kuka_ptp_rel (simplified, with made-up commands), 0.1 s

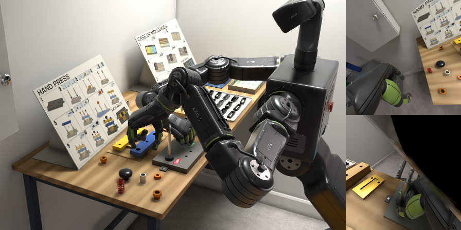R joints 86 -13 -105 48 119 -114 -110, 400 17 38, 1 -42 -91, -100 -3 0, 18, tips 15 24 124, 16 70 125, 6 44 74, -10 40 66, -21 39 60. L joints 123 98 -90 130 79 -94 49, 343 419 231, 0 -1 -100, -94 -34 0, 26, tips 15 -18 124, 15 -75 125, 6 -43 74, -10 -40 66, -22 -39 60. Torso joints 341. Base. Camera -176 1340 828, 39 -81 -43, -90 -44 2

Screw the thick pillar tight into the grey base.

R: PTP_REL {A1 -0.90, A2 0.90, A3 2.15, A4 -0.34, A5 -0.48, A6 -0.03, A7 2.79}
R: GRIP(12.8)
R: SET_thumb({thumb_x 0.4, thumb_y 0.9, thumb_z 0.0})
R: SET_index({index_x 0.4, index_y -1.4, index_z 0.0})
L: PTP_REL {A1 0.04, A2 -0.10, A3 0.06, A4 -0.04, A5 0.06, A6 -0.10, A7 0.03}
L: GRIP(26.0)
